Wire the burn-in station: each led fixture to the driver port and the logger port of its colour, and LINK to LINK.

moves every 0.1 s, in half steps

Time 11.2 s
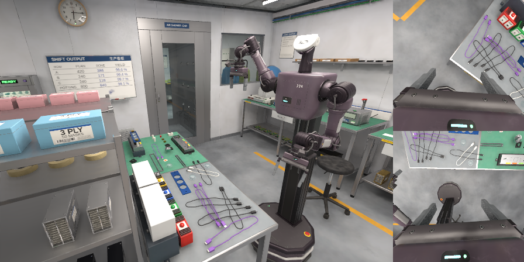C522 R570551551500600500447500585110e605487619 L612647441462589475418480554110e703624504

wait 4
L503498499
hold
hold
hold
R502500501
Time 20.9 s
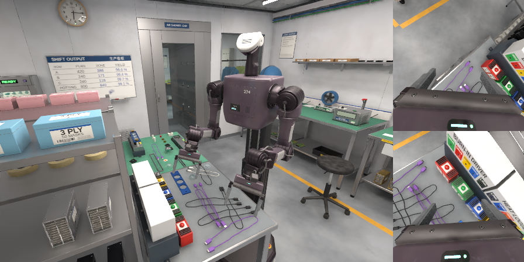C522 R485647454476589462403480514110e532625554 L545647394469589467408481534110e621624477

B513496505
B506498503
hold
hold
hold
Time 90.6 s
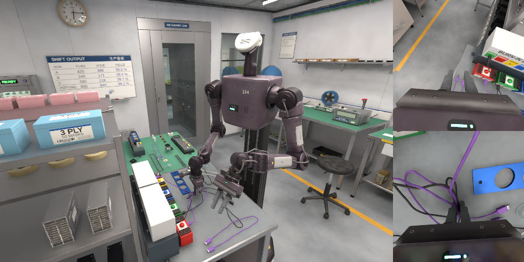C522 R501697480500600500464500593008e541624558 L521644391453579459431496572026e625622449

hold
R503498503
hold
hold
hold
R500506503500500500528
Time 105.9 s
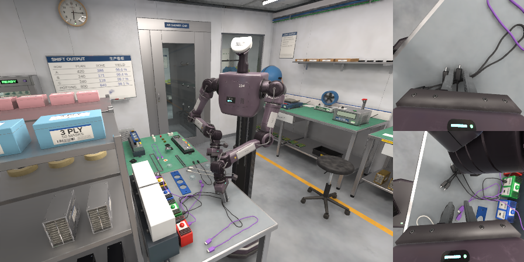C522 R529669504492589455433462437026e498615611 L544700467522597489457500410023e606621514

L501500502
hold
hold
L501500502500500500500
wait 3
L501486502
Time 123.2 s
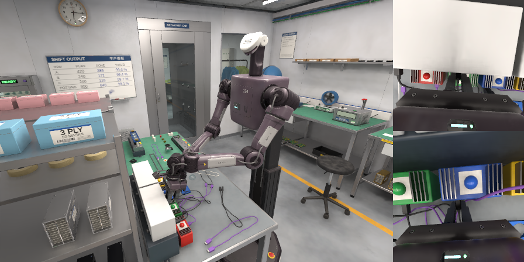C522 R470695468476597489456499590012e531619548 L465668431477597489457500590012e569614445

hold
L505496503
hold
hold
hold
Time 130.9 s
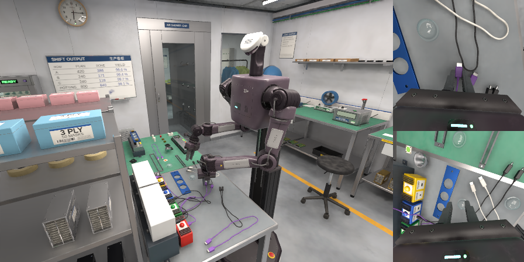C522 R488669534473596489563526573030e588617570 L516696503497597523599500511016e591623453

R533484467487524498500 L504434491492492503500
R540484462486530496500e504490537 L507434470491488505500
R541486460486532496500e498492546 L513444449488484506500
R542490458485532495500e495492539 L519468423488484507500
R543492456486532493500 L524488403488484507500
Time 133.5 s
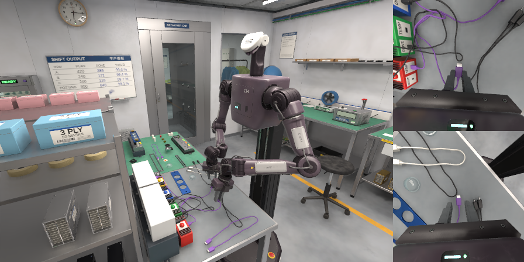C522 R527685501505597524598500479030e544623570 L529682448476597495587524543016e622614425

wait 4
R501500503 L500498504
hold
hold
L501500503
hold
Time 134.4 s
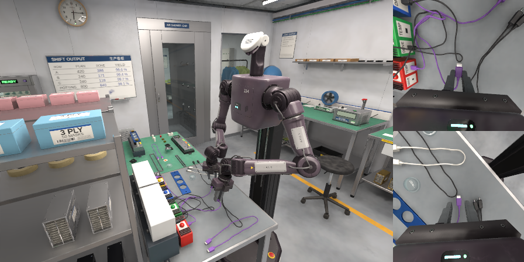C522 R526685501505597524598500479030e544623570 L529682449476597495587524543016e622615425

R501500503
R500508500
R501518498
R501534494
R499548493
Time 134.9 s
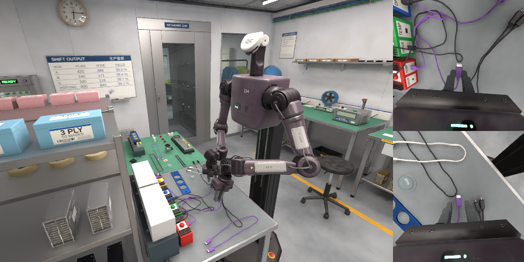C522 R526691500505597524598500479030e547624568 L529682449476597495587524543016e622615425

R500548496
R501540498498502499500
R502528501
R501520503
R501510503
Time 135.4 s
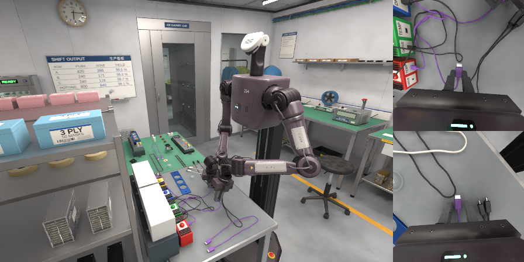C522 R526700499506597524598499478030e554625563 L529682449476597495587524543016e622615425

hold
R502502501500498500470
hold
hold
hold
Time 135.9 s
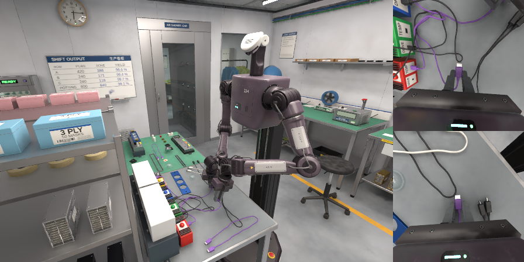C522 R526700500505597524598500479016e554625563 L529682449476597495587524543016e622615425

hold
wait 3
R500494500498496499500
R496484498496490498500
R490468498494482499500
R486458498493474501500
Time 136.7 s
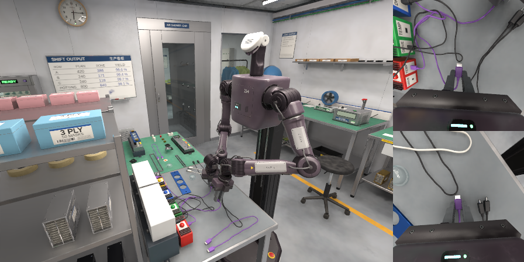C522 R525696499504597522599499487016e553625565 L529682448476597495587524543016e622615425

R482452496491468500500
R479454497492466498500
R479466499494466499500
R478478496493464501500
R477488498493464501500 L497496501500496500500
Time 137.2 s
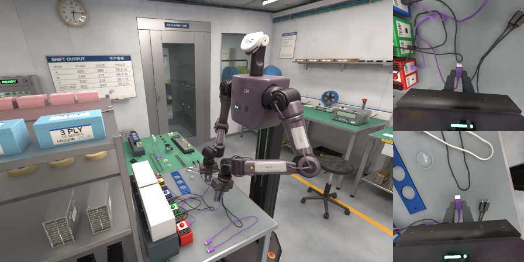C522 R519686497498599515598499520016e549624571 L529682449476597495587524543016e622615425

R476494500493464501500 L495492502501490503500
R476494500493464501500 L490488502505482504500
R477494498494466504500 L486484502506474507500
R477496498494466504500 L481480502506468510500
R474496499496464505500 L479478501508466511500
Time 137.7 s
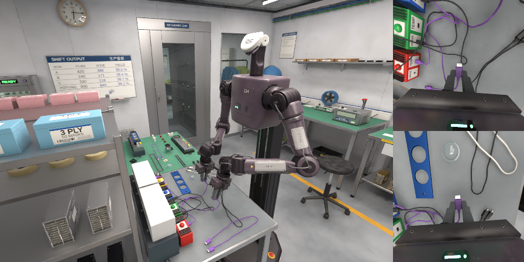C522 R512685497492599507586503552016e552624573 L525679449472596494575526560016e623616428

R474494499496464505500 L479480501509466509500
R476494500496464505500 L479480501509466509500
R476496500496464505500 L479478501510468511500
R475496497497466505500 L479478501510468511500
R477494498497466505500 L479478501511466510500
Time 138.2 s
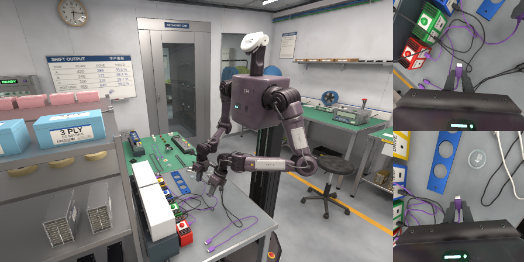C522 R504684496486599500562508578016e555624574 L519673449465594493549524583016e624618433

R476494500497464507500 L479478501511466510500
R476494500498464508500 L479478501511468510500
R476494500498466508500 L479478501511468510500
R475494497498466508500 L479480501513468510500
R477494498500464509500 L479480501513468510500
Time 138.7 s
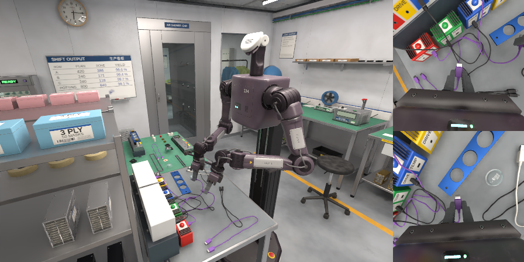C522 R497682495481598493532513594016e556624575 L513668449460591492518517597016e623619437

R477492498500464509500 L479478501513468510500
R478490496501466507500 L479478501515468511500
R479486492504466506500 L479478501515468511500
R477484492506464507500 L479478501515468511500
R478482490508464506500 L479478501515468511500
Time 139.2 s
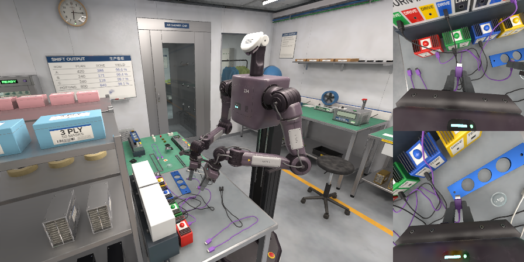C522 R490679493477597488497511599016e555624574 L507662449453588491486503599016e621621440

R481478489509466504500 L480478500515470511500
R481476489507466503500 L482480500515472511500
R479480488507466503500 L486482502514476509500
R475500484507468503500 L490486502510482507500
R465522481506472505500 L493492501506488505500
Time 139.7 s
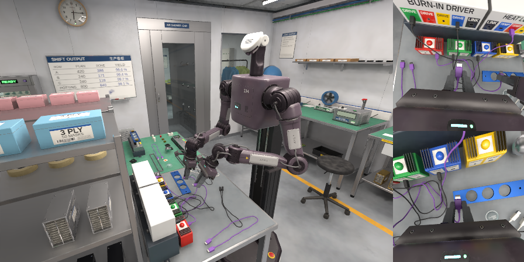C522 R484675489477597488464503593016e550624568 L502657449448585490462488592016e619621442

R459548478503482504500e451496477 L497496501
R457568478502494501500e448494473
R459566478e455492465
R464554478
R471536482
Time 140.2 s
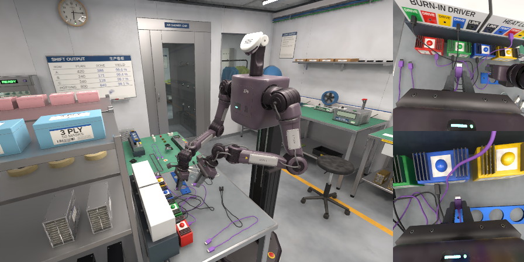C522 R472692483477597489457500590016e538622561 L501657448447584490460486591016e619622442

R482522487
R492508494
R498500499
hold
hold
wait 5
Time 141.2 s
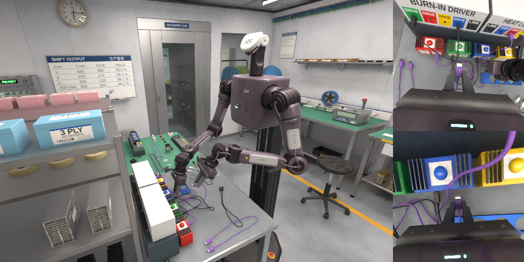C522 R469695481477597489457500590016e535621558 L501657449447584490460487591016e619622442

hold
hold
R494498499500498500500
R486498498499498502500
R485496495
R485498495
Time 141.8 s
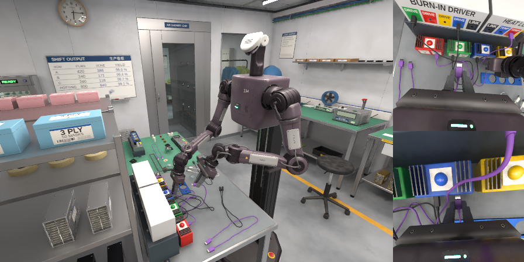C522 R466694480476596488456500590016e534621556 L501657449447584490460487591016e619622442

R482498491499500502500
R478498490
R475498488498500504500
R473498487
R477498489496500505500
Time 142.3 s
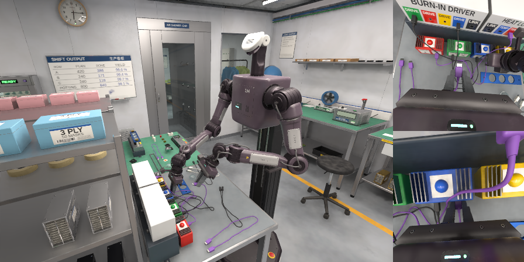C522 R464694479477597489456499590016e531619553 L502656449447584489460487591016e619622442

hold
R477498489
hold
hold
R484498492496500505500
R491498496
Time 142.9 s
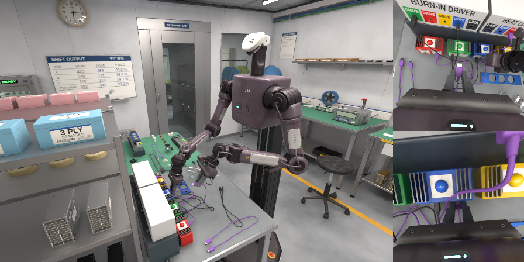C522 R464694479477597489455500590016e531620553 L502656449447584489460487591016e619622442

R498498499498500504500
R504498502499500502500
R505498503
hold
hold
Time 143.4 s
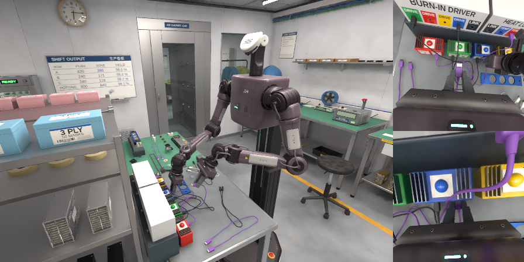C522 R464695479476596488456500590016e532620554 L501657448448585490460487591016e619622442

hold
R505498503500500500514
hold
hold
hold
hold
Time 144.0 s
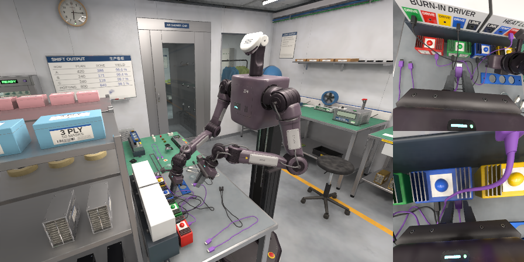C522 R464694479476596488456500590029e532620555 L501657448447584490460486591016e620621442

hold
R502496501
R504486502
R507474503
R513454510
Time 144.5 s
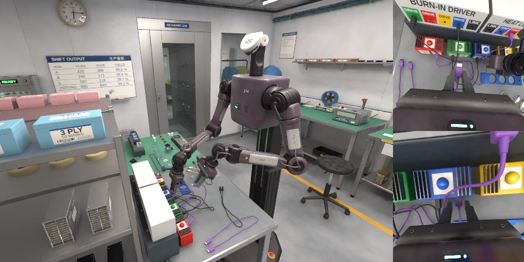C522 R465692480476596488456500590030e533621556 L501657448448584490460487591016e619622442

R517434515497500501500
R523422522495500502500
R525416527493500506500
R527412533491500509500
R529410538489502508500
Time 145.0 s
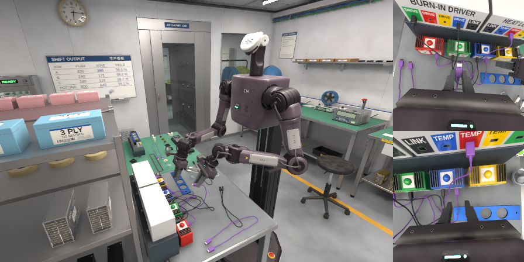C522 R471670486472594483455503589030e544624564 L501657449447584490460486591016e619622442

R527416537489502508500
R525426532490500506500
R518446522493500506500
R512466512496500503500
R504484506
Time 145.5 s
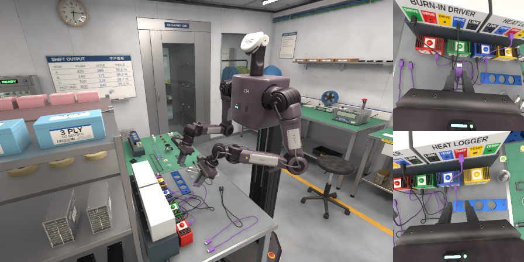C522 R476652493467591476456507589030e557625567 L501657449447584490460487591016e619622442

hold
hold
hold
B500499500
B499491501
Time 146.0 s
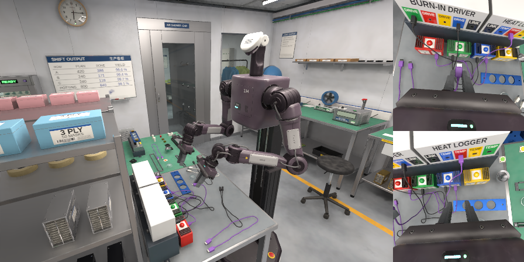C522 R476652493467591476456507589030e557625567 L501657449447584490460486591016e619622442

B496477502
B494463504
B494456504
B494457504
B495466503
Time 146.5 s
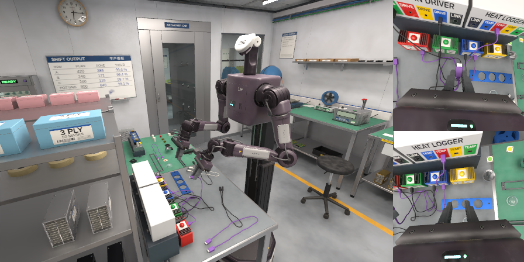C522 R471652511467591475455508589030e551625584 L496656467448584488459487590016e614621460

B497480502
hold
hold
hold
hold
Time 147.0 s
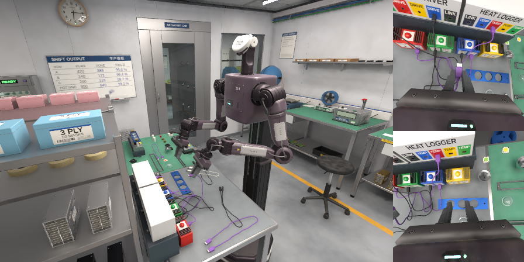C522 R470652513467591476454507589030e548625589 L496657469448584489459486590016e614622466

hold
hold
hold
hold
hold
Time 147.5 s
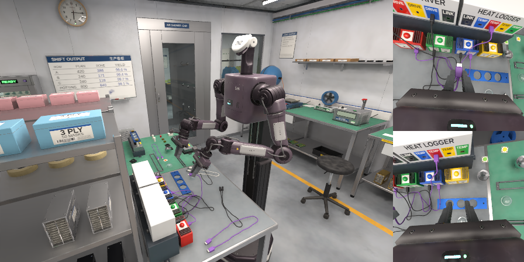C522 R469652515467591475454508589030e549625589 L495657471448584489459487590016e613622465

hold
hold
hold
L491500505499500497500
L479502505500500496500
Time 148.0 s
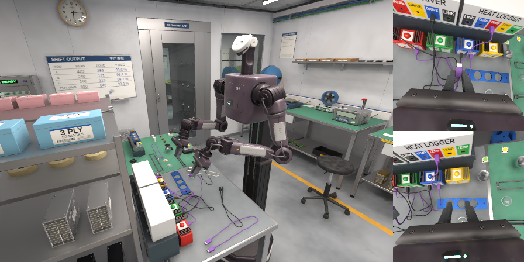C522 R470652514467591475454507589030e549625589 L495657470448585489459487590016e612622466

L462504506500500491500
L445506508501500485500
L429506512500500482500
L424506514500500482500
L425504512501500480500
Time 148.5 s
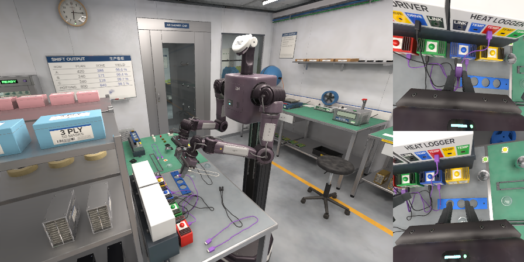C522 R469652514467591475454507589030e549625589 L478659473461591489457493590016e589623470

L426506510501500480500
L427510508499500484500
L430514506500500487500
L441520498500500491500
L453524492500500496500
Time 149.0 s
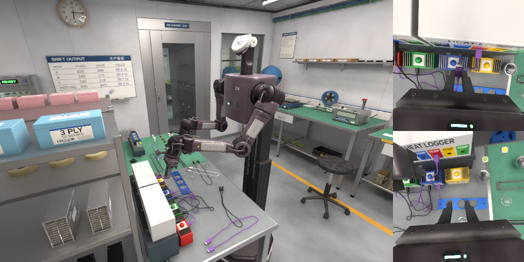C522 R469652515467591475454508589030e549625589 L458663474475596489457499590016e562615474

L469522491
L484514492
L496506496
hold
hold
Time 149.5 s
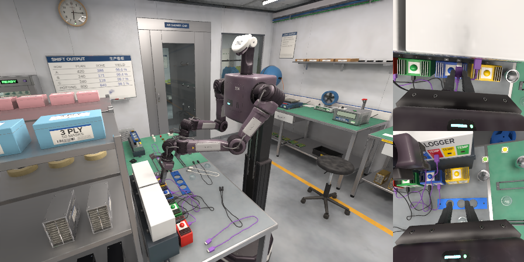C522 R470652515467591475454508589030e549625589 L452667473476596489457500590016e556611475

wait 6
L503498499
L504498497
hold
hold
hold
